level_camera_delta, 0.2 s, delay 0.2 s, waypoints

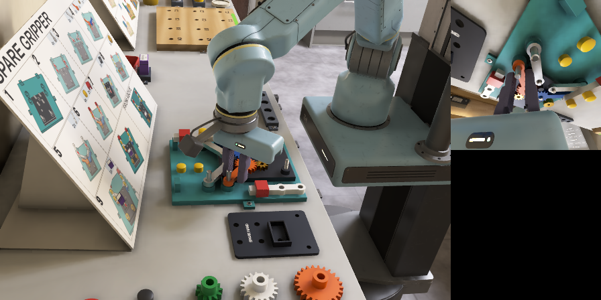R 39 453 622, 0 100 0, -84 0 54, 17. Camera 1337, 4 55 83, 100 -7 0

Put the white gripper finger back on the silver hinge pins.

R500478500500499500501
